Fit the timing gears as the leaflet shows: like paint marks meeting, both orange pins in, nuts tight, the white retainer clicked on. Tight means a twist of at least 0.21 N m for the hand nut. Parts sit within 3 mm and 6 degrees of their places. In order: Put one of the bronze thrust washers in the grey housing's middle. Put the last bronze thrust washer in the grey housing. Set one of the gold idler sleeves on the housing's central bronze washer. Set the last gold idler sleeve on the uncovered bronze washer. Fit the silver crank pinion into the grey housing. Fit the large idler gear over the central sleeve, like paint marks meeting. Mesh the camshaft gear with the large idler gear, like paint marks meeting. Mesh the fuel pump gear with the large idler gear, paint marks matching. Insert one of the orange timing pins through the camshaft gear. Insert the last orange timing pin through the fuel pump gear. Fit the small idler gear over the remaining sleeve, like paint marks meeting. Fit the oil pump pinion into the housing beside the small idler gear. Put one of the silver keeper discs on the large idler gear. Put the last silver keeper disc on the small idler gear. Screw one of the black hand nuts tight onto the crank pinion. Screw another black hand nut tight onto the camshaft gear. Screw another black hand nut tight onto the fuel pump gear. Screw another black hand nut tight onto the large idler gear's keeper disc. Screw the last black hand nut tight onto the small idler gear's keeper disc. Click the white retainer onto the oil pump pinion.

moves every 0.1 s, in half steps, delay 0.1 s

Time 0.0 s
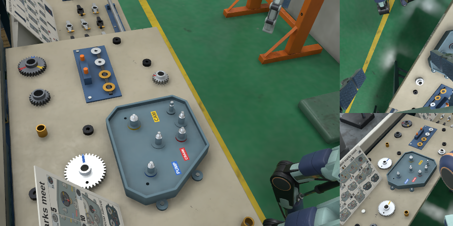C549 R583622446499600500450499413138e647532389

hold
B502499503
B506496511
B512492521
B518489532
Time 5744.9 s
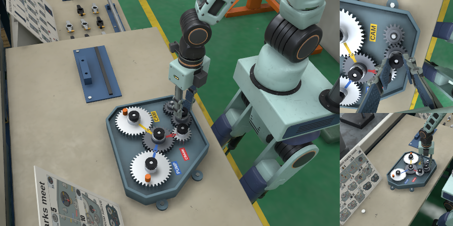C549 R524679410500600500572500570031e570534417

hold
hold
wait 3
R500500500500500500478
hold
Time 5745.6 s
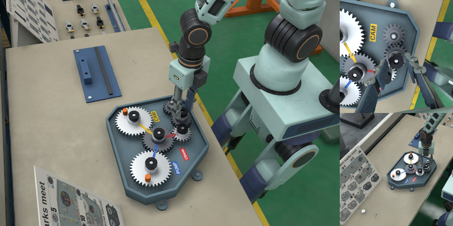C549 R524679410500600500572500570041e570534417

hold
hold
hold
hold
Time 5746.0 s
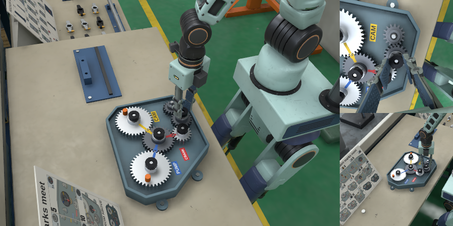C549 R524679410500600500572500570032e570534417

hold
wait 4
R500500500500500500515
R500500500500500500509
hold
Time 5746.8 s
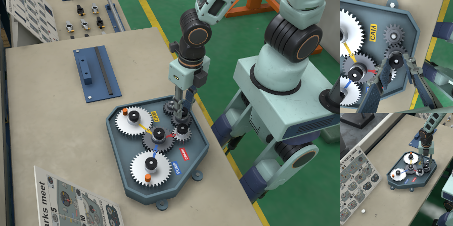C549 R524679410500600500572500570033e570534417

hold
hold
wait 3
R500500500500500500478
hold
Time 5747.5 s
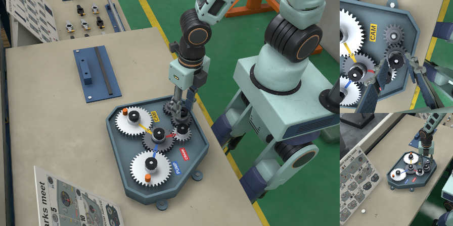C549 R524679410500600500572500570040e570534417

hold
hold
hold
hold
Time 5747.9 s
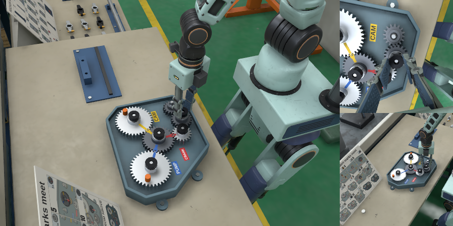C549 R524679410500600500572500570032e570534417

hold
hold
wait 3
R500500500500500500514
R500500500500500500509
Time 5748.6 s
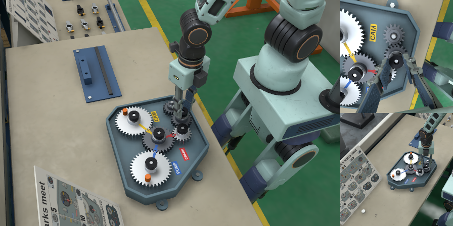C549 R524679410500600500572500570032e570534417

hold
hold
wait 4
R500500500500500500478
hold
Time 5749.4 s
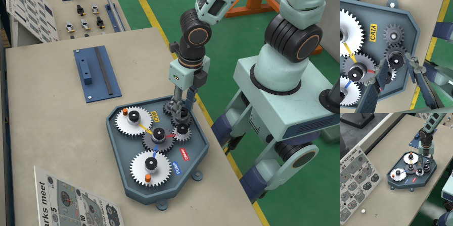C549 R524679410500600500572500570040e570534417

hold
hold
hold
hold
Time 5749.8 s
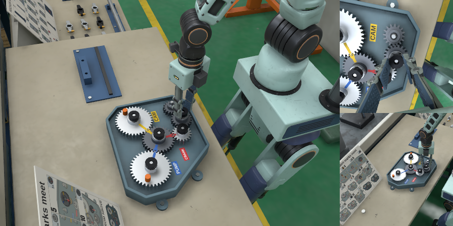C549 R524679410500600500572500570032e570534417

hold
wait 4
R500500500500500500514
R500500500500500500509
hold
